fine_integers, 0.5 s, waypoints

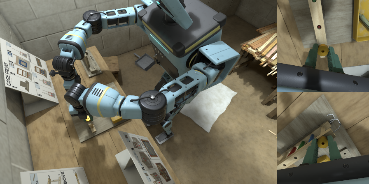R 606 -98 132, 0 0 -100, -39 -92 0, 23. L 604 94 130, 0 -1 -100, -92 38 0, 23. Base. Camera 582 553 886, -29 -51 -81, -88 48 1
60571,-9842,13164,-30744,6312,-63,2304,60422,9419,13045,17478,-26075,77,2304,0,0,0

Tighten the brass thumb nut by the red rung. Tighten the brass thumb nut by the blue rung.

60429,-9904,13153,-22594,21845,124,12,60490,9367,13032,741,-31444,147,50,8,1,0
